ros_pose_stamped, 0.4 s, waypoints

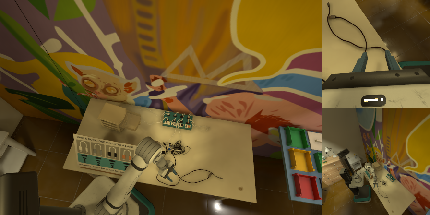R 447 -155 814, 2 -68 -73, -100 -4 2, 46. Base. Camera 173 -166 2194, 41 26 -87, 62 -78 6
pose: {position: {x: 0.4474, y: -0.1554, z: 0.8144}, orientation: {x: 0.675, y: -0.641, z: 0.258, w: 0.258}}
gripper: {position: 0.0456}
base: {forward: 0.0000, left: 0.0000, turn_left: 0.000}

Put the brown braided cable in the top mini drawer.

pose: {position: {x: 0.5009, y: -0.2288, z: 0.7858}, orientation: {x: 0.809, y: -0.470, z: 0.305, w: 0.180}}
gripper: {position: 0.0566}
